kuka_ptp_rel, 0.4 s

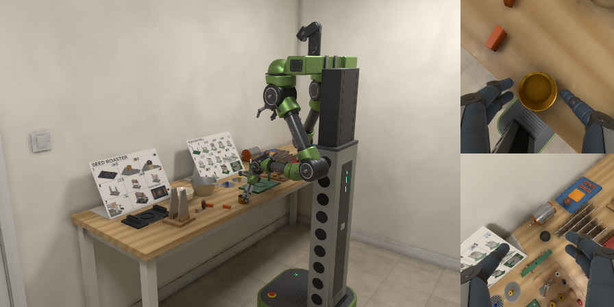R joints 30 25 122 46 -99 111, 602 -419 1174, 57 -22 -79, -54 -82 -17, 89, tips 0 -54 146, 12 52 147, -12 52 147. L joints -12 -41 130 15 -47 125, 306 193 836, 29 24 -93, 61 -80 -2, 75, tips 0 46 146, 12 -45 146, -12 -45 146. Torso joints 654. Base. Camera -866 1718 1560, 62 -74 -24, -77 -64 0

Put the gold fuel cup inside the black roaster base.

R: PTP_REL {A1 0.03, A2 -0.01, A3 0.05, A4 0.03, A5 -0.02, A6 0.01}
R: GRIP(89.5)
L: PTP_REL {A1 0.49, A2 0.20, A3 -0.75, A4 0.57, A5 0.40, A6 -0.86}
L: GRIP(76.1)
L: SET_thumb({thumb_x 0.0, thumb_y 1.2, thumb_z 0.0})
L: SET_index({index_x 0.0, index_y -0.6, index_z 1.0})
L: SET_middle({middle_x 0.0, middle_y -0.6, middle_z 1.0})
